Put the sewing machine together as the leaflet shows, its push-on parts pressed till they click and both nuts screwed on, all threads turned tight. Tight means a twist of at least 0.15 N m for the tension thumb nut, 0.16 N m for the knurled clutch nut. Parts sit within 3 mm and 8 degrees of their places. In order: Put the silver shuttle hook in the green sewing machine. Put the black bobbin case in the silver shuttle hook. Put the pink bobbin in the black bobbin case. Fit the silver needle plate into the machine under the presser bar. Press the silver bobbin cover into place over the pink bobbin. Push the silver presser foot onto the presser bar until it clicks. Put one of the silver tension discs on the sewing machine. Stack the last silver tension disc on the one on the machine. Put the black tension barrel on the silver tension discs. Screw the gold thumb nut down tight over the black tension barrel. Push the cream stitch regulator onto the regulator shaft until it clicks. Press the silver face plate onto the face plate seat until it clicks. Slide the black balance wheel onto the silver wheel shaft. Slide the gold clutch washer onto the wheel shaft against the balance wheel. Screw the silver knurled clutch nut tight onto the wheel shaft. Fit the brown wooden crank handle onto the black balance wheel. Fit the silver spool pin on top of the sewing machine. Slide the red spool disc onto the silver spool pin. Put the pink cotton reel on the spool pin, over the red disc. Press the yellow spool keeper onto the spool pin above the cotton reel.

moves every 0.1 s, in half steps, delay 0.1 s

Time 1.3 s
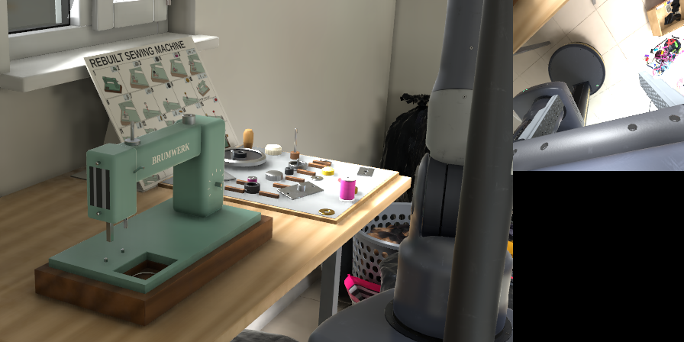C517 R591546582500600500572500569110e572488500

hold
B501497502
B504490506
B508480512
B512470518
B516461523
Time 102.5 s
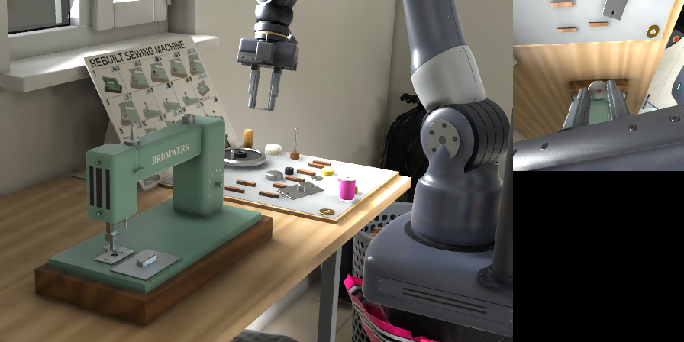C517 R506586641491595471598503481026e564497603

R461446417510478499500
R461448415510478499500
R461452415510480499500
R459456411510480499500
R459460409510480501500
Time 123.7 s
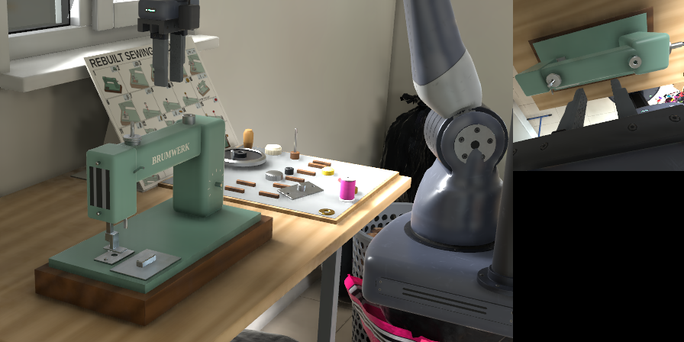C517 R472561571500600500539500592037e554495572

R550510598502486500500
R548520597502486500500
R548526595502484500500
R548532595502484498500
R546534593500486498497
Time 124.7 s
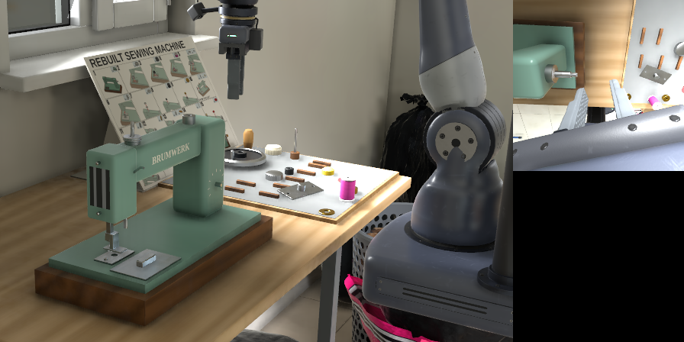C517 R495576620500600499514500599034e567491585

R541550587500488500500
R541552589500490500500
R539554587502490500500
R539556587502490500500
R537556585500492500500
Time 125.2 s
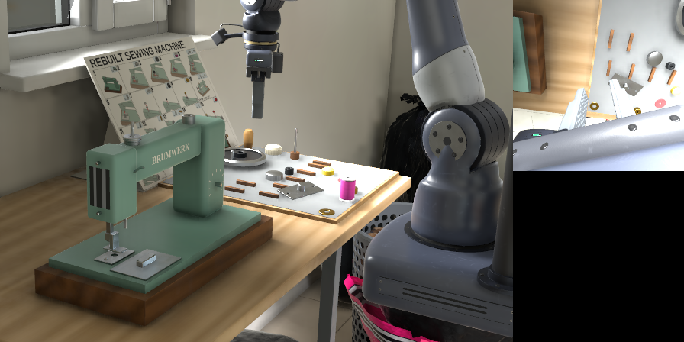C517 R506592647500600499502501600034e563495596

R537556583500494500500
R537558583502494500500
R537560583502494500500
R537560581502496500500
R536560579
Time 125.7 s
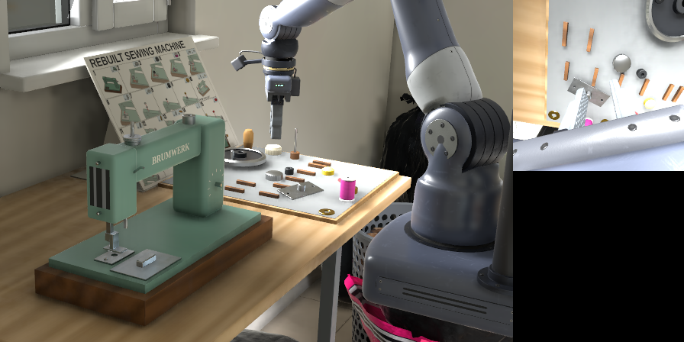C517 R515607667500600499496501600034e559502613

R534560576
R529556568
R524548554
R517534537
R510520521
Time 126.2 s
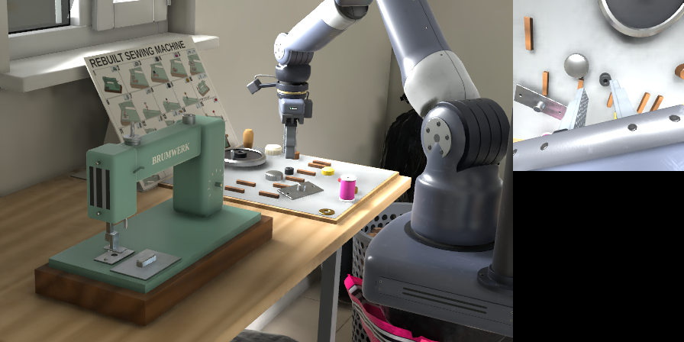C517 R524623688500600499495501600034e558514629

hold
R502500500
R500500498
hold
hold
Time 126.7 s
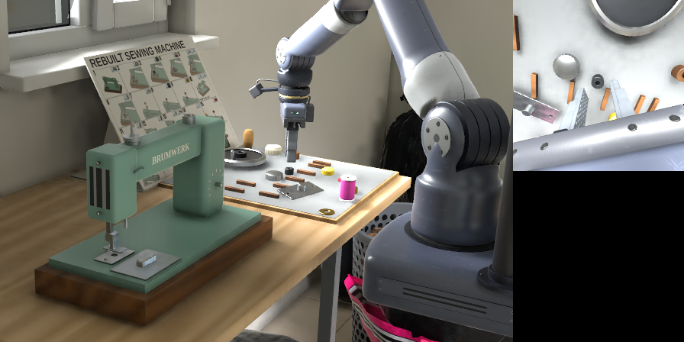C517 R524625690500600500496500600034e558516631

hold
hold
R500498496
hold
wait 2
R502510500
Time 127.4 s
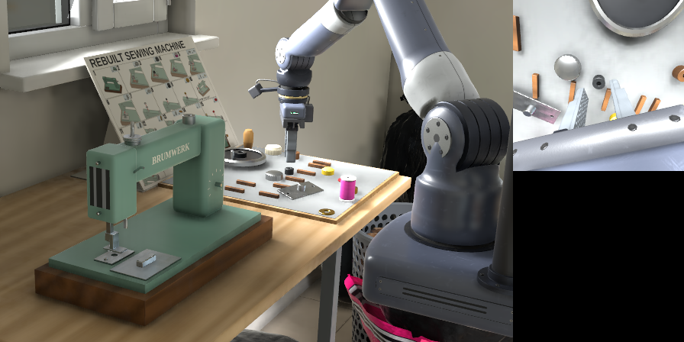C517 R524625690500600500496500600034e558516631

R502520500
R502530498
R502530498
R502524500
R500512500
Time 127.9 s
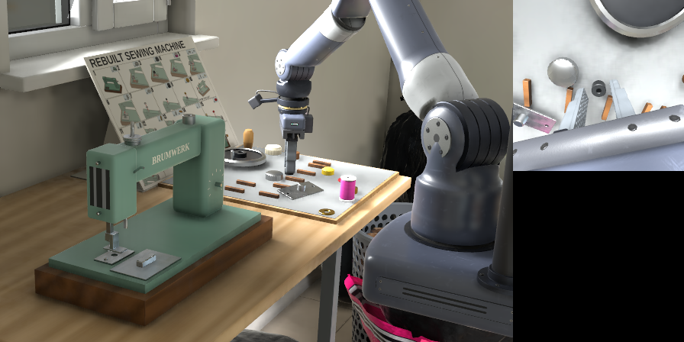C517 R524632689500600499496501600034e556519633

R500504500
hold
hold
R502498498500500500466
hold
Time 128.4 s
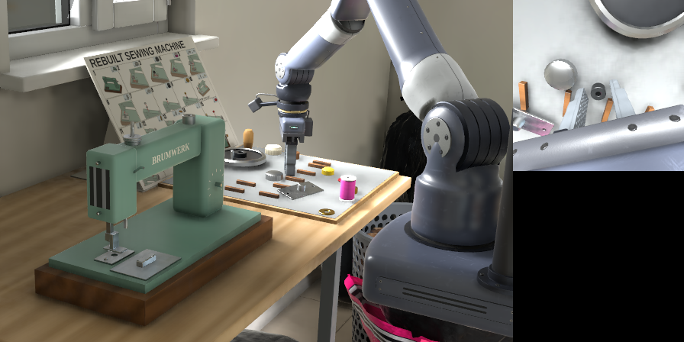C517 R524633690500600500496500600033e556520634

hold
hold
hold
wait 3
R500492500
R500482498
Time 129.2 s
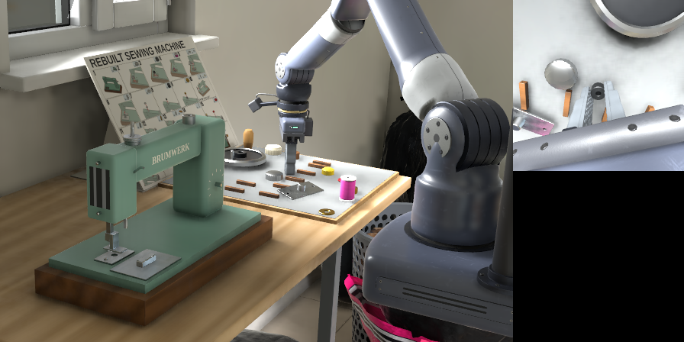C517 R524633690500600499496501600019e556520634

R497468490
R492454479
R487444461
R480436445
R471434434500498500500
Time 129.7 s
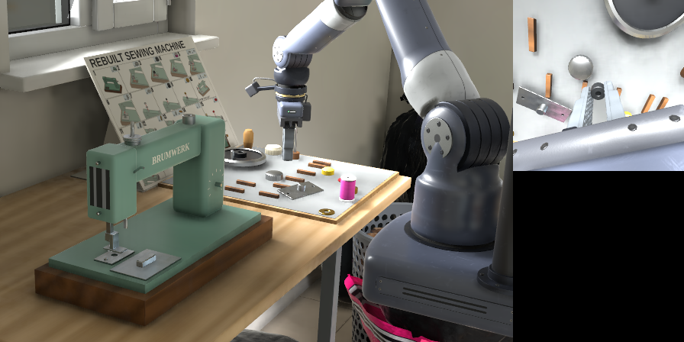C517 R522622684500600500496500600019e557513628

R466434426500496500500
R464432425498492500500
R464432427498488500500
R462432427498486500500
R460432429498484500500
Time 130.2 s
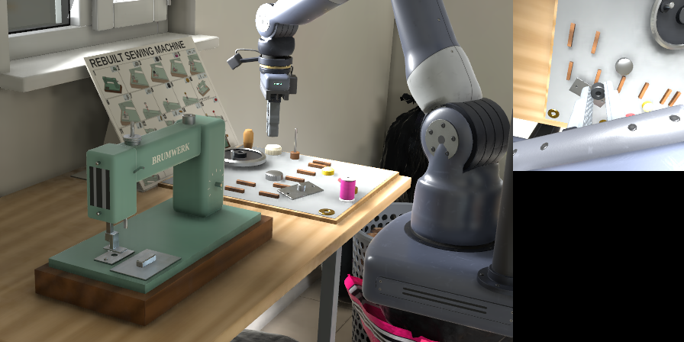C517 R512604664500600500488500599019e559502611

R458432429498482500500
R456432427500482500500
R456436427500482502500
R454438425498480502500
R454442423498478500500
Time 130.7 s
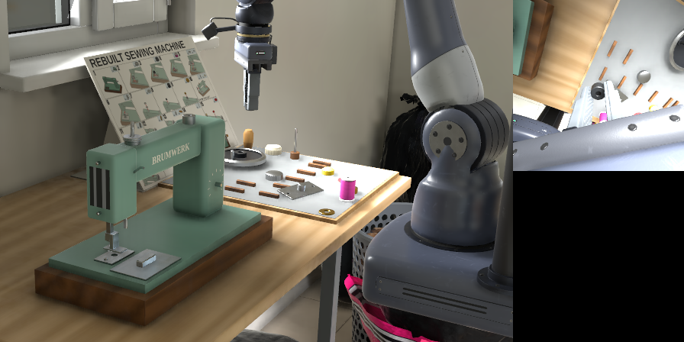C517 R501586644500600500472500596019e562495597

R455448419498478500500
R455454417498480500500
R455460413500480500500
R455464411500480500500
R457468409498478500500
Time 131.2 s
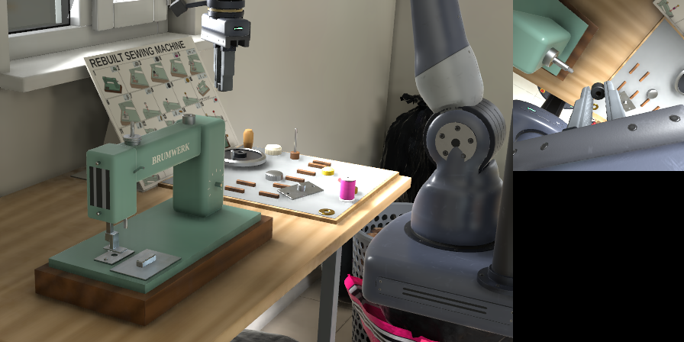C517 R489574623501600500455500589019e562493587

R458476407498480500500
R458480405498480502500
R460484405500480502500
R460486403500482500500
R460490403498484500500
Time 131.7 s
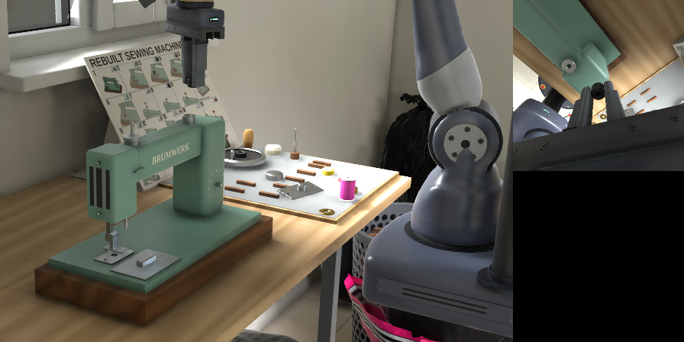C517 R478567598500600500439500579019e559493580

R462494403498484500500
R462498401500484500500
R464500403500486502500
R466502404498490502500
R469504408498494500500
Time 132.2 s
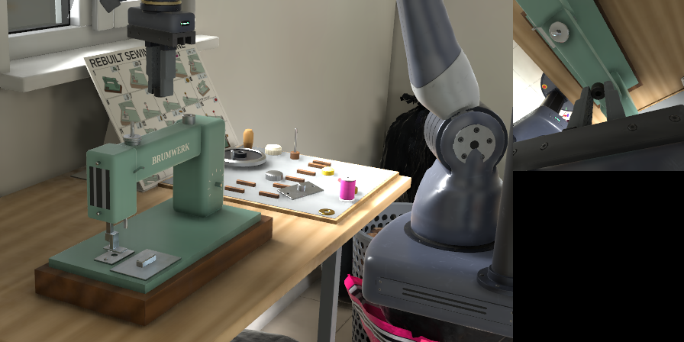C517 R466566568500600500427500568019e551496573

R471508418
R477510434
R486506455
R494504474
R499502490
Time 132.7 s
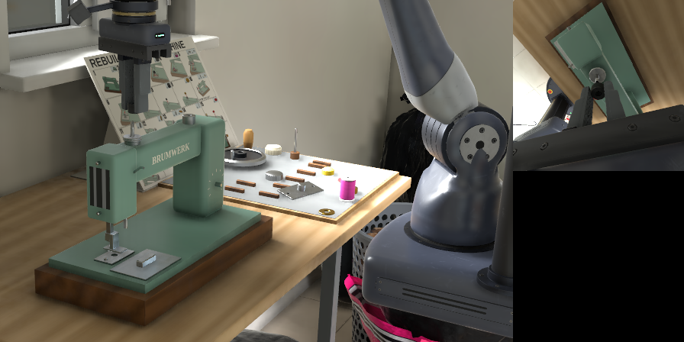C517 R460568549501600500426500567019e542501565

hold
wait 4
R502498504
hold
R504498504
hold
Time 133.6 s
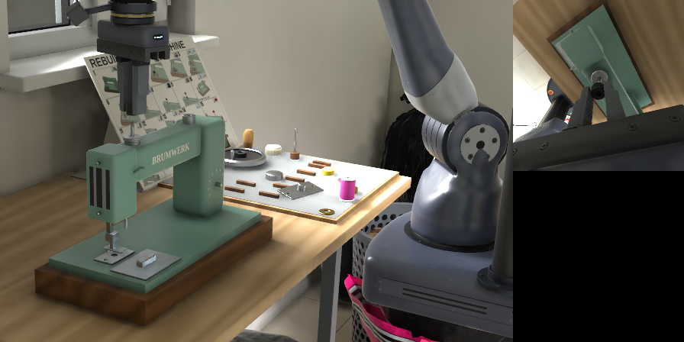C517 R460569549501600500426501567019e542502565

hold
R502500502
R502504502
R500506502
R500508502
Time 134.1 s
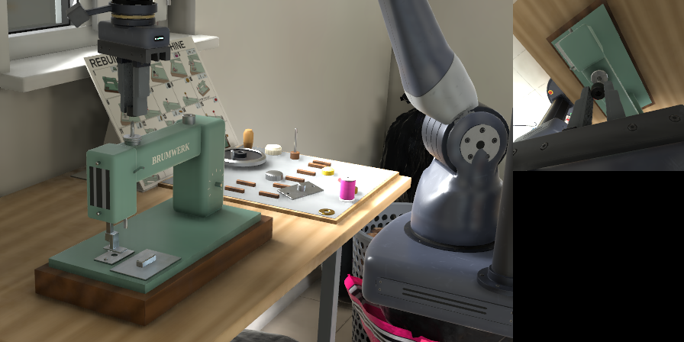C517 R460569549501600500426501567019e542502565

R502508502
R502508502
R502508502
R502508502
R502508502
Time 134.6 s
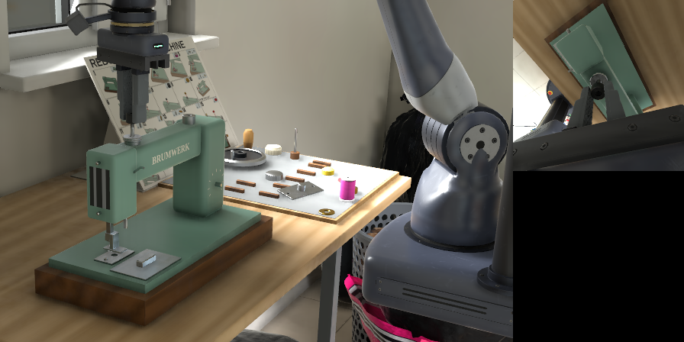C517 R459572549501600500426501567019e541502565

R502508502
R502508502
R504508502
R504508502
R502508502
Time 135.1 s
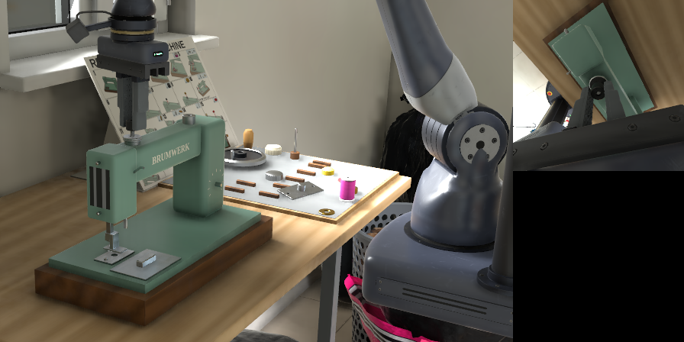C517 R459575549500600500426500567019e541502565

R502508502
R502508502
R502506502
R502504502
R504502502
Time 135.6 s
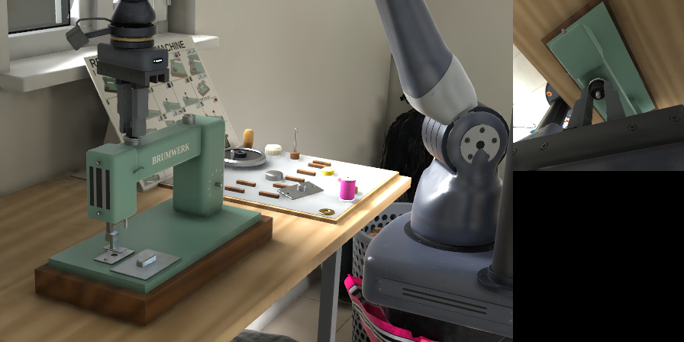C517 R459577549501600500426501567019e540503565

hold
hold
R502498502
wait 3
R502498502500500500510
hold
hold
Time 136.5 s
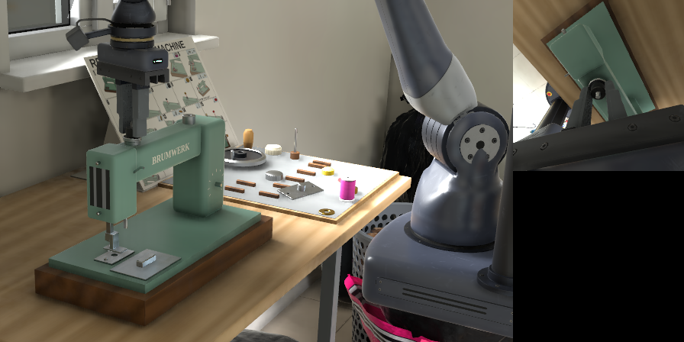C517 R459577549501600500426501567021e540503565

hold
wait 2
R504492500
R506484502
R513474509
R524468520
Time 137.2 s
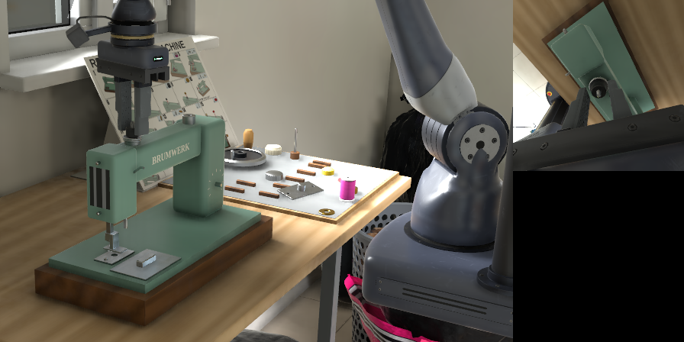C517 R460576549501600500426501567029e541502565

R541470537500498502500
R558476554500494502500
R571480565500492502500
R578486570500492500503
R582492576500490500500
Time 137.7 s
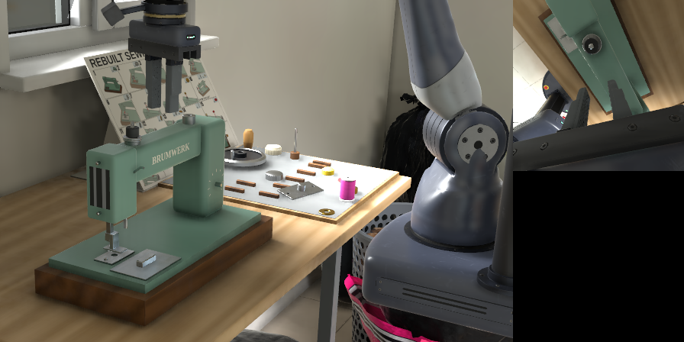C517 R471569560499600500423500564029e554495570

R580496578500490500500
R580502578500490502500
R581506580500488500503
R578512578502488500500
R576518578502488500500
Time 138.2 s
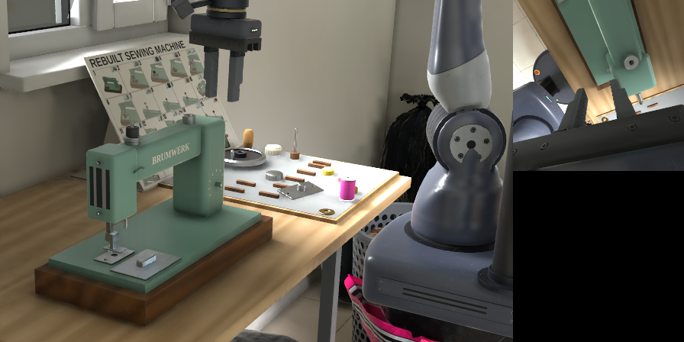C517 R493569581498600499417499556035e575489575

R574524578500488500500
R573528580500488500503
R568534579502488500500
R566540579502488500500
R564546579502488500500
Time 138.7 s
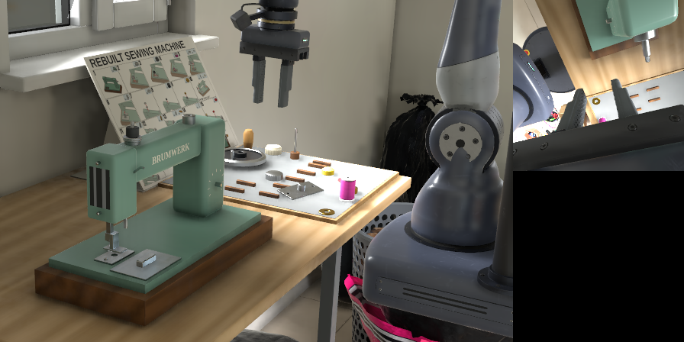C517 R513576603498600498411499546038e587488574

R562550579502488498500
R559554580502488498500
R557554580502488498500
R557554580502488498500
R557554582502490498500
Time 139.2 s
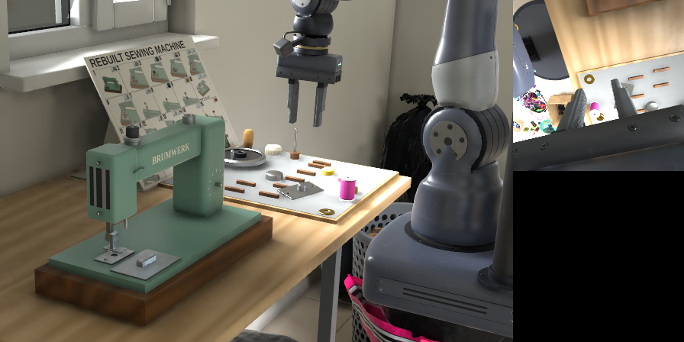C517 R529590624498600498407499536038e585488578

R557552582502490500500
R557552582504490500500
R557554582504490498500
R557556580502490498500
R554560572502492498500
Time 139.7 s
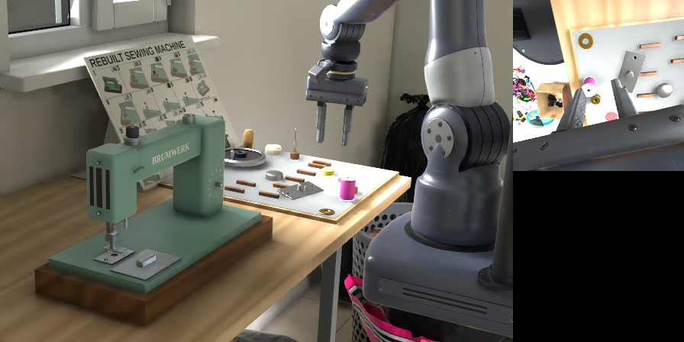C517 R544604646499600499404499527038e578490592

R549566564504494498500
R536570549504496498500
R525566534502496498500
R514550519
R505532508
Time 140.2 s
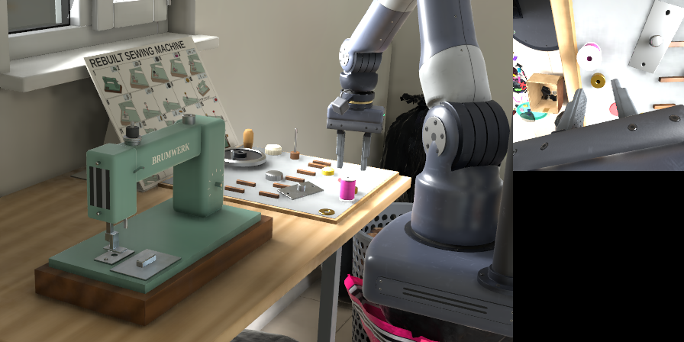C517 R556622661500600500402500521038e575497612

R500514502
hold
hold
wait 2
R500500498
hold
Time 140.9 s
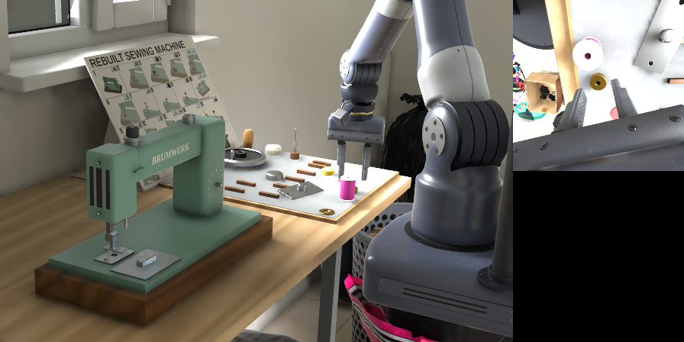C517 R556626662500600500402500521038e574499616

R500500498
hold
hold
R500510500
R500520500
R500528500498500502500
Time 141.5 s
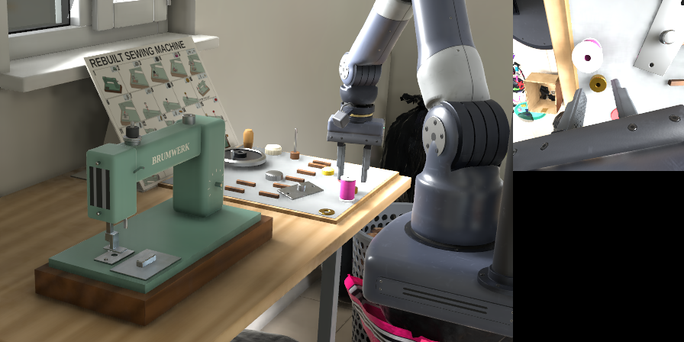C517 R556627662500600500402500521038e574500616

R500530500
R500522500
R500514498
hold
hold
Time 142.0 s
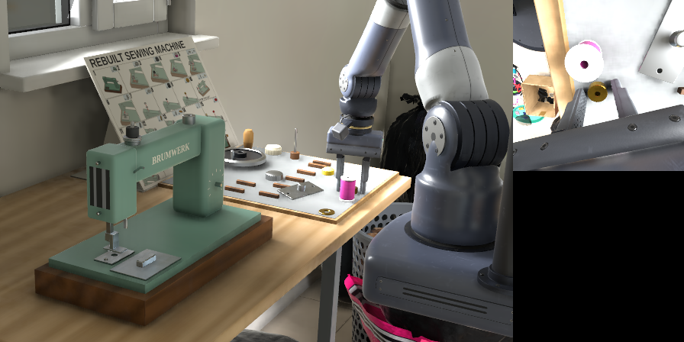C517 R556634662499600500402500521038e572503621

R502498500500500500462
hold
hold
hold
hold
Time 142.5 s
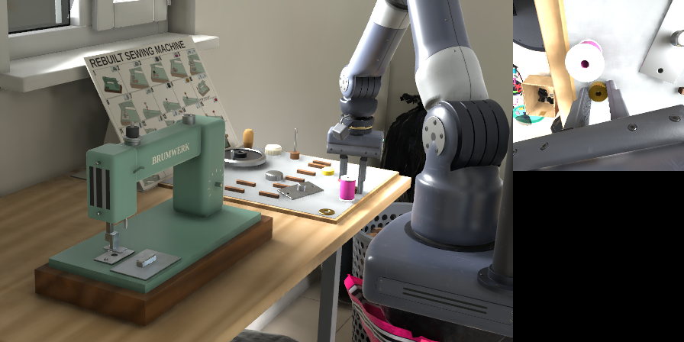C517 R556634662499600499402500521025e572503621

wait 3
R500492500
R500482498
R498464496
R496446494
R491434487500498500500
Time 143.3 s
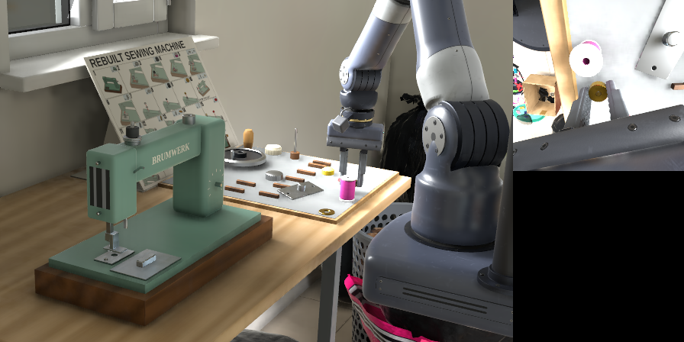C517 R556630661499600500402500521025e573501618

R482428477500496498500
R471428464500490498500
R460430451500482498500
R451436442498472498500
R445440436498466496500
